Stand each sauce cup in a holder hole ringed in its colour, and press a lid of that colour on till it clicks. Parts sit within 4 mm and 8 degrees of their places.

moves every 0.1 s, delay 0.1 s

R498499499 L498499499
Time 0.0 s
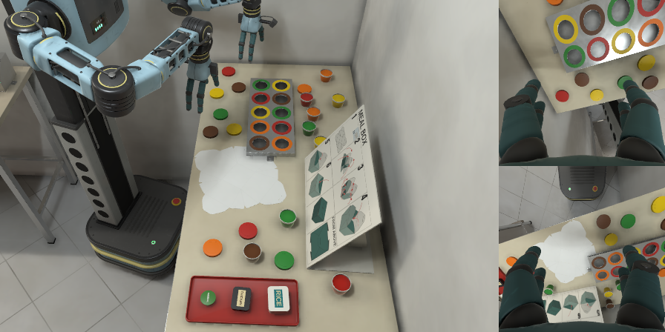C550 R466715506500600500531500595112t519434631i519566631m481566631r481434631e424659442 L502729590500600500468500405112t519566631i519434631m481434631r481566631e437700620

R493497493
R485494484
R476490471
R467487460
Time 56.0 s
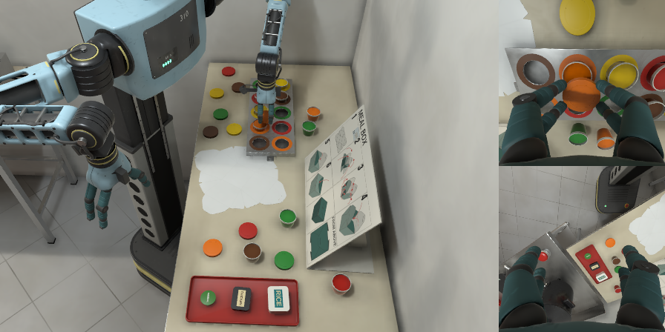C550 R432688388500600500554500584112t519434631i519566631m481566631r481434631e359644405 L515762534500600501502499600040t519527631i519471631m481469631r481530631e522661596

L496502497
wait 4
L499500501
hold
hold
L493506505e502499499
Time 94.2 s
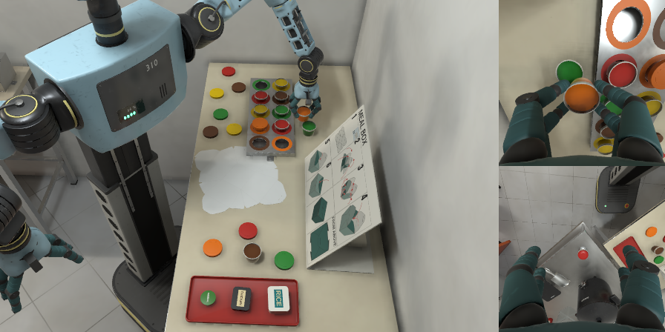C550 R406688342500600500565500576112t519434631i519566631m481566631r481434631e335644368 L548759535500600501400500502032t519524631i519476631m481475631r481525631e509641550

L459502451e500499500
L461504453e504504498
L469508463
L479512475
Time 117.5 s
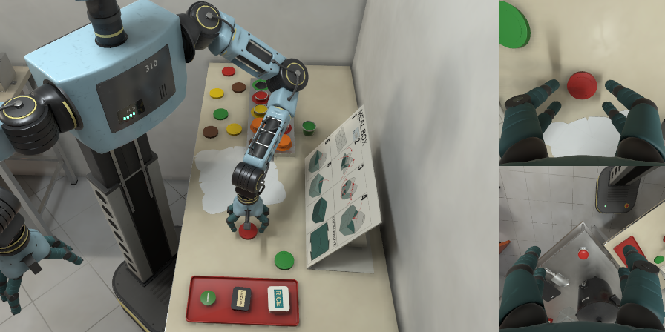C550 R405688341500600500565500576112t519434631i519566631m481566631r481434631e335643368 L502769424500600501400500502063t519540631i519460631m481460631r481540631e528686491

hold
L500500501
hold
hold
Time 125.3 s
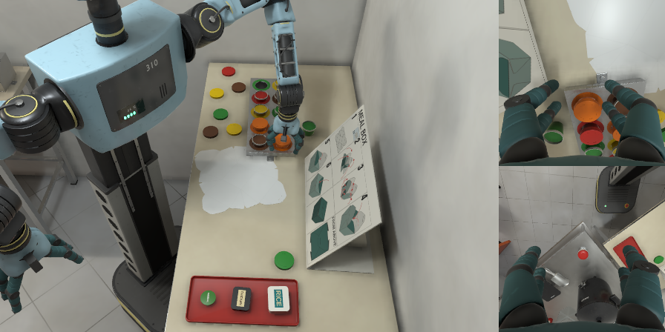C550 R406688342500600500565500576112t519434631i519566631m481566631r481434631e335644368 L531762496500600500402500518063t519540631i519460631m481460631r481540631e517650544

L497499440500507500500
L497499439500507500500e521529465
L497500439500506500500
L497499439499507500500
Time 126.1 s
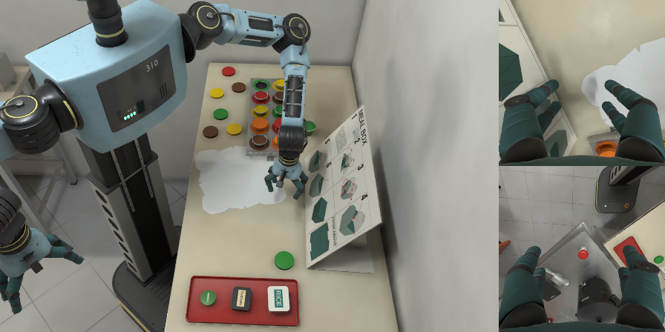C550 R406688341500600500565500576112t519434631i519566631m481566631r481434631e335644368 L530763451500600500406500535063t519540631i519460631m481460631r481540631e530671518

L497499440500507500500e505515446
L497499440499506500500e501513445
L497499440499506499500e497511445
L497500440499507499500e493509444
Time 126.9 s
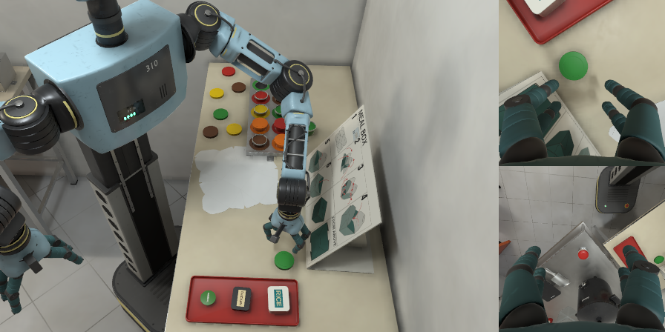C550 R405688341500600500565500576112t519434631i519566631m481566631r481434631e335644368 L529764407499600501413499550063t519540631i519460631m481460631r481540631e528681478

L500517492
L501512499
hold
hold
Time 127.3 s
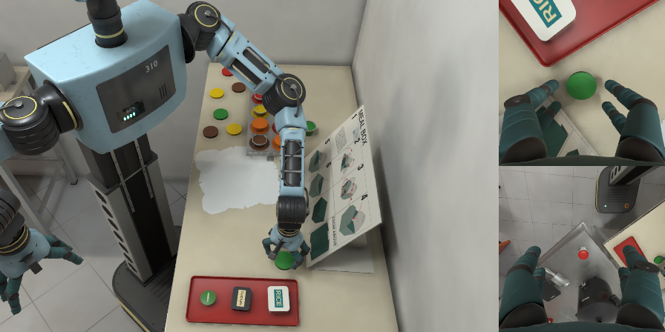C550 R405688341500600500565500576112t519434631i519566631m481566631r481434631e335644368 L528770400499600500414499551063t519540631i519460631m481460631r481540631e524684470

hold
hold
L500500502
hold
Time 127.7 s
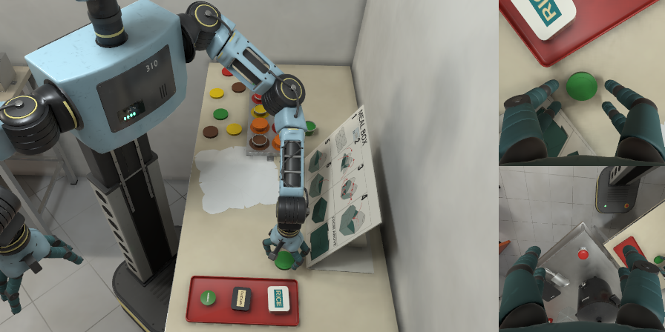C550 R405688341500600500565500576112t519434631i519566631m481566631r481434631e335644368 L529770400500600500414500551063t519540631i519460631m481460631r481540631e524684470

L500500503
L500500503
hold
hold
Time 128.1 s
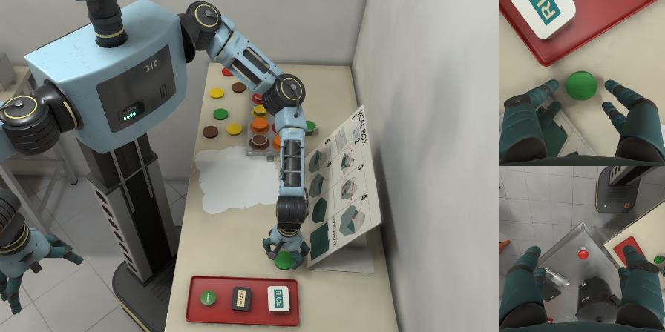C550 R405688341500600500565500576112t519434631i519566631m481566631r481434631e335644368 L529770401500600500414500551063t519540631i519460631m481460631r481540631e524684471

hold
L500510501t500495500i500505500m500505500r500495500
L501519501
L500521501t500495500i500505500m500505500r500495500
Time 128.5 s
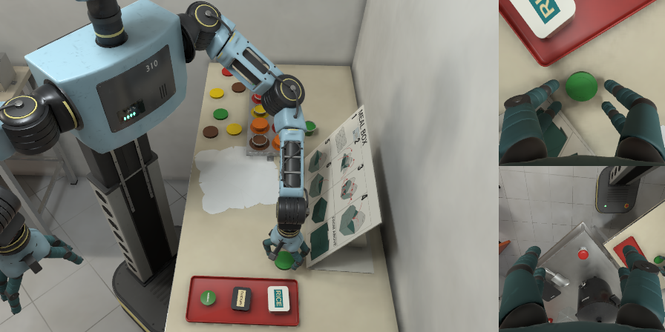C550 R405688341500600500565500576112t519434631i519566631m481566631r481434631e335644368 L529772401500600500414500551060t519538631i519462631m481462631r481538631e524685470

L500515501t500495500i500505500m500505500r500495500
Lt500495500i500505500m500505500r500495500
Lt500495500i500505500m500505500r500495500
L500500501t500495500i500505500m500505500r500495500
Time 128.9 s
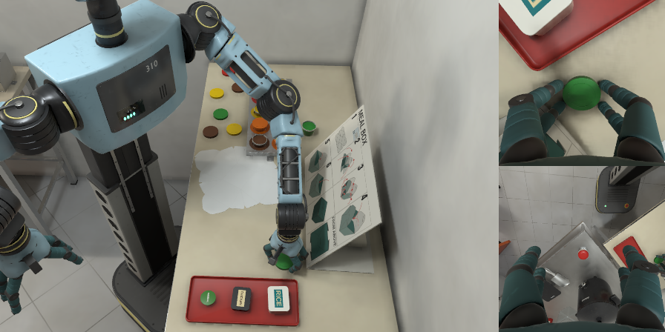C550 R405688341500600500565500576112t519434631i519566631m481566631r481434631e335644368 L529778401500600500414500551048t519531631i519467631m481467631r481533631e521687468

Lt500495500i500505500m500505500r500495500
Lt499500500i500505500m500501500r500495500
Lt500499500i500501500m500502500r500498500
Lt500496499i500506499m500507499r500493499
Lt500494499m500508499
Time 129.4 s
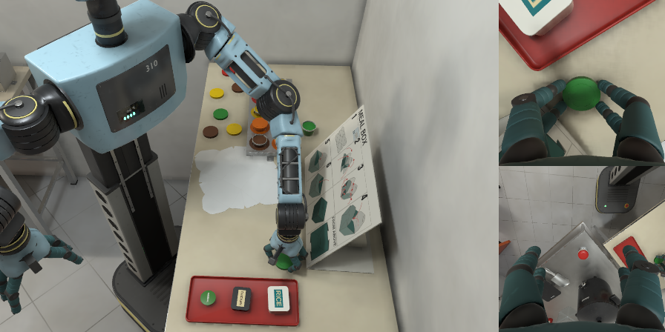C550 R405688341500600500565500576112t519434631i519566631m481566631r481434631e335644368 L529778401500600500414500551043t519529631i519470631m481469631r481529631e521687468

Lt500495499i500507499
L500499502
L500493502
L500485502
L500468506
L501456515500501500500e523480523
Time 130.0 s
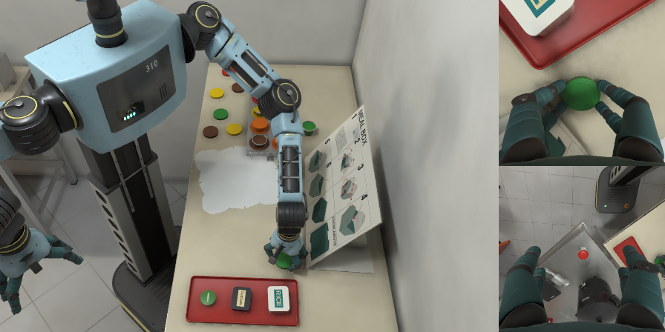C550 R405688341500600500565500576112t519434631i519566631m481566631r481434631e335644368 L529775401500600500414500551042t519528631i519470631m481470631r481529631e522686469

L502461533500505500500
L502476551501509500500
L503490563501511500500
L503497568501512500500
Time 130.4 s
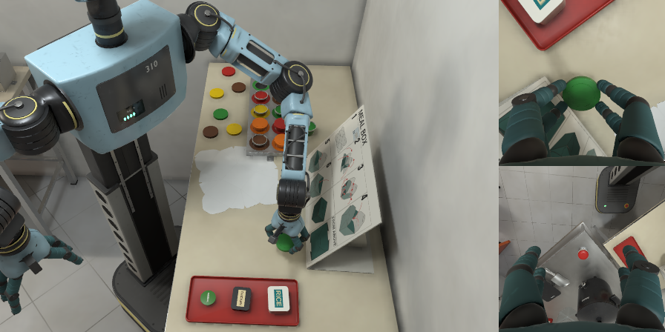C550 R405688341500600500565500576112t519434631i519566631m481566631r481434631e335644368 L529763410501600499417501556042t519528631i519470631m481470631r481529631e530680482

L503500569501513501500
L503501568501513501500
L502501568501513501500
L502500567500513500500e495476553
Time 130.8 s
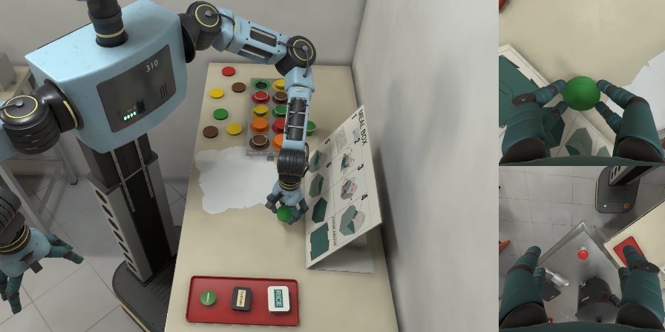C550 R405688341500600500565500576112t519434631i519566631m481566631r481434631e335644368 L530762434500600499427501568042t519528631i519470631m481470631r481529631e532675504

L502500568500513500500
L502500568501513501500
L503500567501513501500
L503501567501513500500
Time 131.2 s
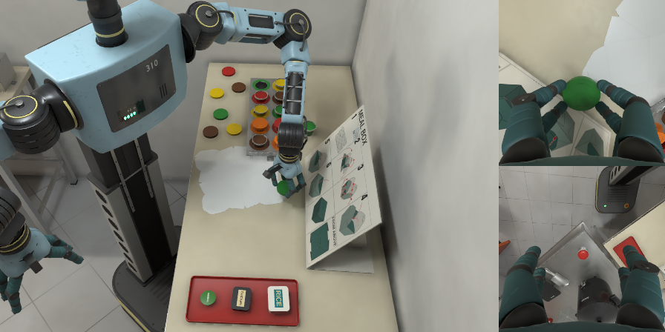C550 R406688341500600500565500576112t519434631i519566631m481566631r481434631e335644368 L531762458500600499439501579042t519528631i519470631m481470631r481529631e529666524

L503500566501513500500
L502500567501512500500
L502500566501512500500
L502500566500512500500
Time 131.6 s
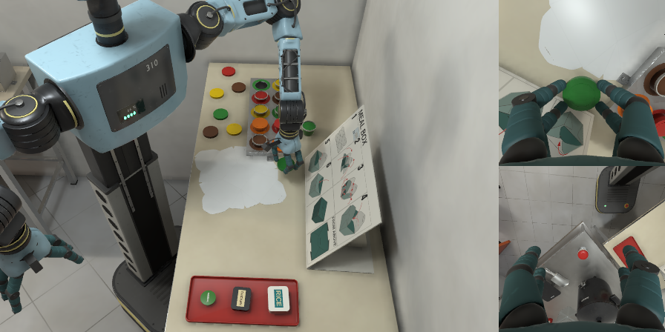C550 R406688342500600500565500576112t519434631i519566631m481566631r481434631e335644368 L532762482500600500453500588042t519528631i519470631m481470631r481529631e521656539

L503500566500513500500
L503500566501513500500
L503500566501513500500
L503500566501513500500
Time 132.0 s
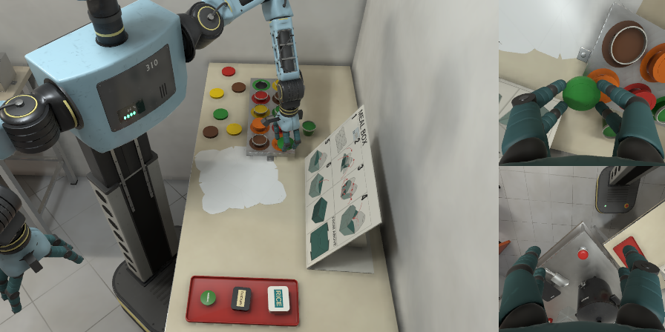C550 R406688342500600500565500576112t519434631i519566631m481566631r481434631e335644368 L533762506500600499467501594042t519528631i519470631m481470631r481529631e512646548

L503499566501513500500e484482509
L503499566501513500500e485486508
L502500566500512500500
L502500564500513500500
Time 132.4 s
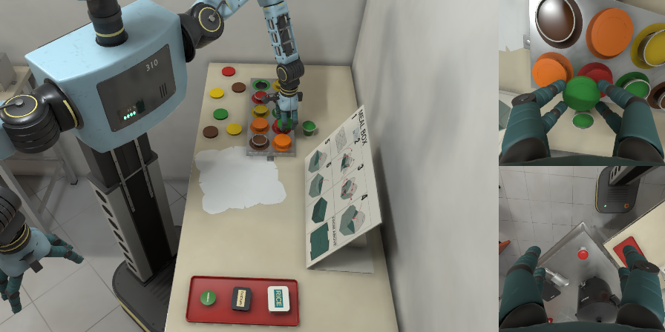C550 R406688342500600500565500576112t519434631i519566631m481566631r481434631e335644368 L533762530500600500483500598042t519528631i519470631m481470631r481529631e506639551

L502501552500513500500
L502502538500513500500
L501502523500509500500
L501502513
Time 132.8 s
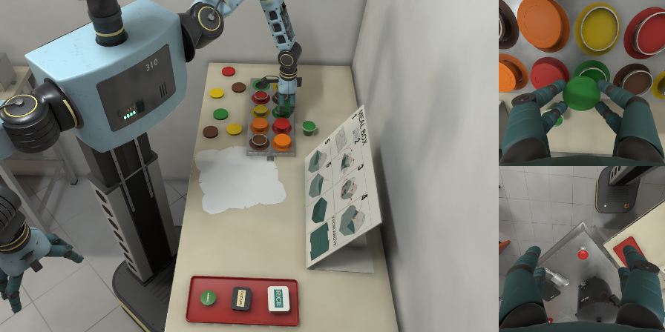C550 R405688342500600500565500576112t519434631i519566631m481566631r481434631e335644368 L534762550500600499498501600042t519528631i519470631m481470631r481529631e503638553

hold
hold
hold
hold
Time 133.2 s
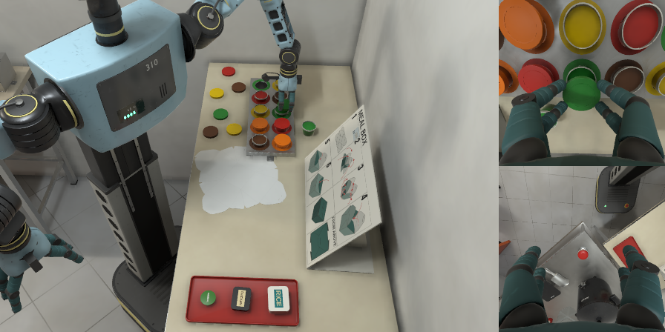C550 R406688342500600500565500576112t519434631i519566631m481566631r481434631e335644368 L534763553500600499502501600042t519528631i519470631m481470631r481529631e503638553

hold
L499500499
L499500498
L499499498
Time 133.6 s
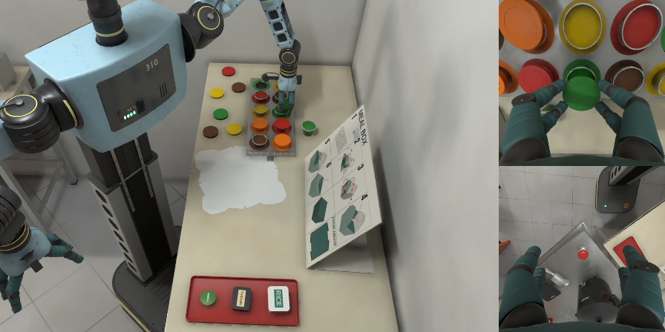C550 R406688342500600500565500576112t519434631i519566631m481566631r481434631e335644368 L534763553500600500502500600042t519528631i519470631m481470631r481529631e503638553

hold
hold
hold
L494506497
L490512495
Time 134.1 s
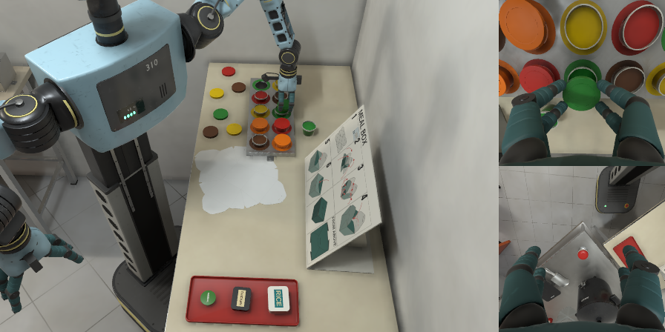C550 R406688342500600500565500576112t519434631i519566631m481566631r481434631e335644368 L534763553500600500502500600042t519528631i519470631m481470631r481529631e503638553

L491513495
L495509498
hold
L499501500
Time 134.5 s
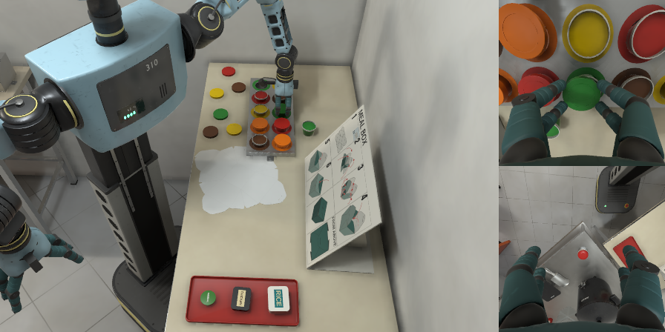C550 R406688342500600500565500576112t519434631i519566631m481566631r481434631e335644368 L531767551500600500502500600042t519528631i519470631m481470631r481529631e505640552

hold
hold
L500501500t500498499i500503499m500503499r500497499
L500502500t500500501i500499500m500499500r500499500
L500504499t500502500i500498500m500498500r500502500
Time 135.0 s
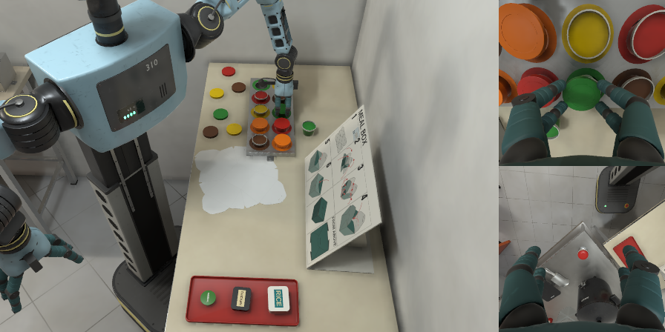C550 R405688342500600500565500576112t519434631i519566631m481566631r481434631e335644368 L531767551500600500502500600042t519529631i519470631m481470631r481529631e506641552

L500506500t500504500i500496500m500496500r500504500
L500506503t500511500i500490500m500490500r500512500
L500504508t500512500i500490500m500490500r500513500
L500502510t500509500i500494500m500494500r500509500
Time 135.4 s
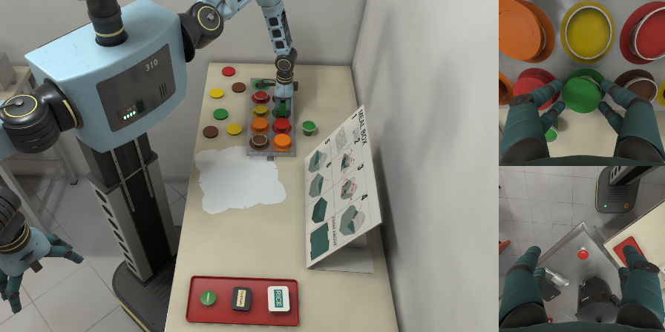C550 R405688342500600500565500576112t519434631i519566631m481566631r481434631e335644368 L532769552500600500502500600055t519536631i519464631m481464631r481535631e507642551

L499500510t500502500r500503500
L499497504
L499493498r500499500
L500486496
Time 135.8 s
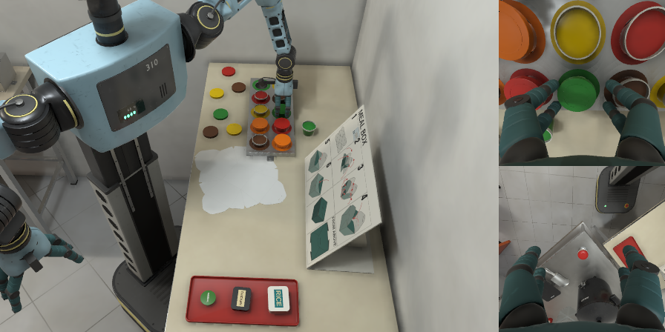C550 R406688342500600500565500576112t519434631i519566631m481566631r481434631e335644368 L531769554500600500502500600064t519541631i519460631m481460631r481541631e506642552

L500481497
L503478492
L506479484
L511485476
